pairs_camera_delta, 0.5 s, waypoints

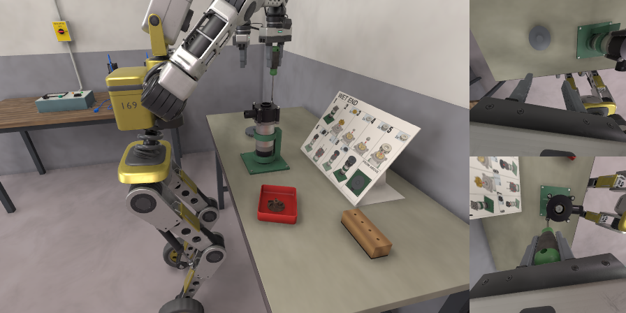R 145 -345 942, 2 87 49, -87 26 -43, 32. L 39 -415 1136, 2 87 49, -14 49 -86, 58. Base. Camera 565, -2 -87 -49

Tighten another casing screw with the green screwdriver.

R: position x=+0 y=-8 z=-4 rotation rx=-0.7 ry=-41.9 rz=-23.2 grip=-10 | L: position x=+0 y=+0 z=+0
